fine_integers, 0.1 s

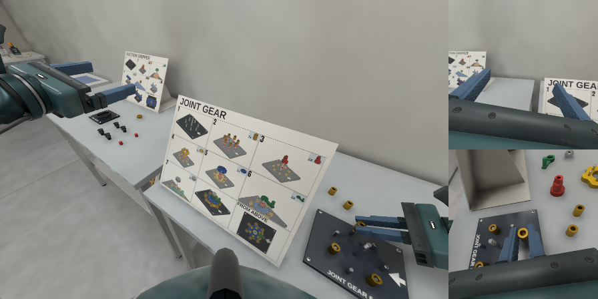R 296 -326 913, 42 70 -58, 86 -51 0, 17. L 482 256 1191, 92 -38 -7, -38 -88 -27, 110. Base. Camera 114 0 1297, 77 0 -64, 1 -100 0
29597,-32623,91297,-21289,-12152,-10979,1677,48200,25635,119118,21209,-7322,20895,11000,0,0,0

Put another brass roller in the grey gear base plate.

29596,-32581,91156,-21292,-12151,-10976,72,48206,25632,119107,21211,-7321,20890,11000,-14,4,-1
